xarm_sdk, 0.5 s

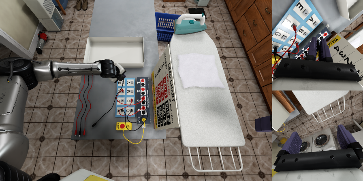R 355 -375 477, 0 0 -100, 0 -100 0, 94. L 530 207 177, 35 -21 -91, 78 -47 41, 10. Head 17 69. Camera 213 17 851, 34 11 -93, 30 -96 0
right.set_servo_cartesian([355.4, -375.4, 476.9, -180.0, 0.0, 0.1])
right.set_gripper_position(850)
left.set_servo_cartesian([529.9, 206.9, 176.5, 156.0, 0.0, 59.1])
left.set_gripper_position(91)
head.move(17.2, 68.8)

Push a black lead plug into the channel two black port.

right.set_servo_cartesian([355.2, -375.5, 476.8, -180.0, 0.0, 0.1])
left.set_servo_cartesian([514.6, 89.5, 143.9, 172.8, 23.2, 71.6])
left.set_gripper_position(0)
head.move(17.3, 68.8)
